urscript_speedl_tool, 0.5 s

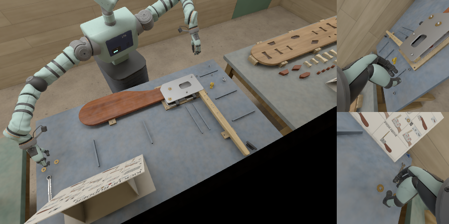R -631 797 209, 1 100 1, 42 0 -91, 16, tips 14 19 90, 14 60 91, 5 36 62. L 160 693 886, 1 100 0, -47 0 88, 12, tips 13 -27 104, 18 -52 105, 3 -51 105. Base. Camera 845, -2 85 52, 100 3 0

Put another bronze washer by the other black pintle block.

speedl(in_tool([0.002, 0.000, 0.006, -0.01, 0.00, 0.00]), a=5) # right
rq_move(202) # right
set_thumb([0.000, 0.000, 0.000]) # right
set_index([0.000, 0.000, 0.000]) # right
set_middle([0.000, 0.000, 0.000]) # right
speedl(in_tool([0.000, 0.000, 0.000, 0.00, 0.00, 0.00]), a=5) # left
rq_move(214) # left
set_thumb([0.000, 0.000, 0.000]) # left
set_index([0.000, 0.000, 0.000]) # left
set_middle([0.000, 0.000, 0.000]) # left
set_base([0.000, 0.000, 0.000])
